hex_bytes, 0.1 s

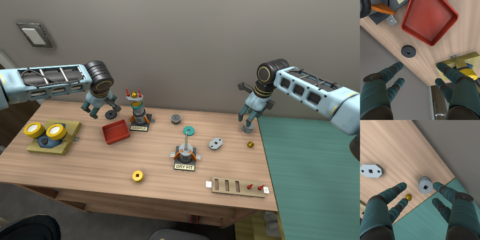R 283 536 427, 1 100 -1, 75 0 66, 50, tips 18 -33 131, 19 33 131, -19 33 131, -19 -33 131. L -325 509 459, -39 89 25, -54 0 -84, 65, tips 19 41 131, 19 -41 131, -19 -41 131, -19 40 131. Base. Camera 1481, 0 79 61, 100 0 0

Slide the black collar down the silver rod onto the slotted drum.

7F780C84680A8117F48BF8008008008008008008008008008008008007AA7B08988F97929896A2800800800800800800800800800800800800800800800
